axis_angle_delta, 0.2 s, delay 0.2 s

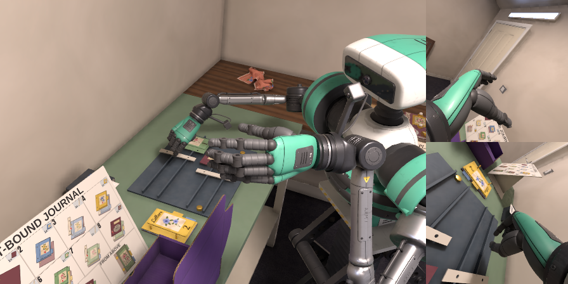R 438 -480 107, 32 -23 -92, 68 73 6, 7, tips 15 30 124, 15 61 126, 6 43 75, -10 40 66, -21 39 60. L 499 179 610, 73 -67 -11, -68 -70 -22, 96, tips 15 12 123, 21 -106 124, 4 -106 125, -13 -107 122, -28 -104 102. Base. Camera 708 705 979, -27 -79 -56, -96 28 6

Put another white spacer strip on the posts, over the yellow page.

right position: -1.5 -7.7 -1.5; rotation: 0.59 0.81 -0.01 17.0; gripper: 0.2; thumb: 0.0 0.4 -0.1; index: 0.1 -0.5 -0.2; middle: 0.0 0.1 -0.2; ring: 0.0 0.0 -0.1; little: 0.0 0.0 -0.1
left position: 0.1 0.0 0.0; rotation: -0.01 0.71 0.70 0.1
